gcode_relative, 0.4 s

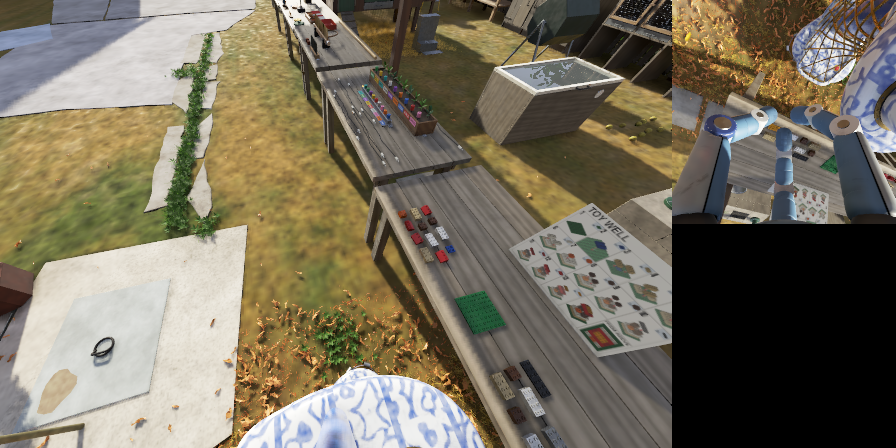R 158 -281 354, 0 0 -100, 0 100 0, 17, tips 0 -17 147, 14 8 146, -14 8 146. Base. Head 75 55. Camera -41 219 822, 15 56 -82, 97 -26 0

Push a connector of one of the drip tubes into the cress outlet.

G91 G1 X0.0 Y0.0 Z0.0 A0.0 B0.0 C0.0 S17.6
M100 (base) 0.1 25.8 0.0
